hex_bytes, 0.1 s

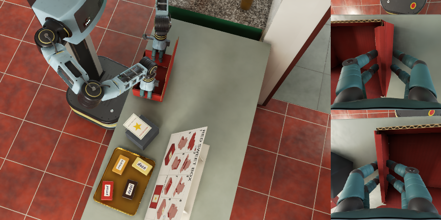R -90 1636 695, -5 98 -18, 27 19 94, 3, tips 19 -13 130, 19 6 130, -19 7 130, -19 -12 131. L -37 1643 906, -8 96 -27, 25 28 93, 29, tips 18 22 130, 19 -24 130, -19 -23 130, -19 19 130. Base. Camera 1685, 0 94 35, 100 0 0

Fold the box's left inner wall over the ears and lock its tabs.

800800800800800800FF28008008008008008008008008008008008007FE7FE82B7218037FDD4E8008118078007E480C8007E580C80082F811800800800
